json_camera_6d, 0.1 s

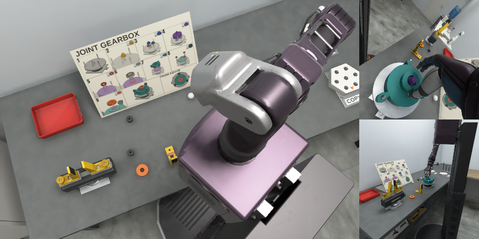R 154 13 1141, 1 33 94, -93 36 -11, 58, tips 13 4 105, 20 74 106, 5 74 105, -9 34 54, -18 33 49. Base. Camera 1207, 0 -32 -95
{"arm": {"position": [0.154, 0.013, 1.141], "rotation": [0.376, 0.873, -0.311, -0.927, 0.358, -0.115], "gripper": 0.058, "thumb": [0.013, 0.004, 0.105], "index": [0.020, 0.074, 0.106], "middle": [0.005, 0.074, 0.105], "ring": [-0.009, 0.034, 0.054], "little": [-0.018, 0.033, 0.049]}, "base": [0.000, 0.000, 0.000]}

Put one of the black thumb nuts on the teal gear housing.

{"arm": {"position": [0.134, 0.001, 1.115], "rotation": [0.358, 0.880, -0.313, -0.934, 0.341, -0.110], "gripper": 0.041, "thumb": [0.013, 0.011, 0.105], "index": [0.020, 0.069, 0.106], "middle": [0.005, 0.067, 0.105], "ring": [-0.009, 0.034, 0.056], "little": [-0.018, 0.033, 0.050]}, "base": [0.000, 0.000, 0.000]}
